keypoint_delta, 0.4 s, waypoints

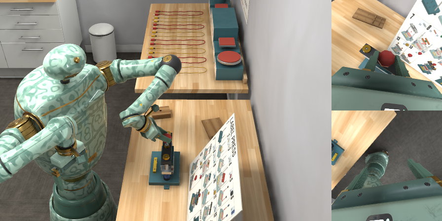R -345 1004 954, 0 100 0, -55 0 -84, 110. L -32 1146 1310, 66 71 24, 34 0 -94, 44. Base. Camera 2147, -2 61 79, 100 3 0

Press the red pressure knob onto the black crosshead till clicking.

R500501500 L501509500497498507504499489 B500500501
